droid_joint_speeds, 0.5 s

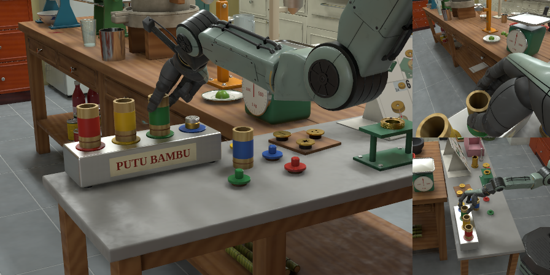R joints 10 24 76 -23 -55 81, 799 -163 146, 57 17 -80, 30 -95 1, 35, tips 20 26 149, 31 80 150, 8 82 149, -14 52 68. Torso joints 735. Camera -219 866 520, 62 -72 -30, -76 -65 -2

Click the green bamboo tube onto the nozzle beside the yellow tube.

[0.00, 0.00, -0.03, -0.01, 0.02, 0.02, 0.65, -0.006, -0.094, 0.031, 0.006, 0.049, 0.015, 0.004, 0.046, 0.016, 0.000, 0.000, 0.000, 0.000]
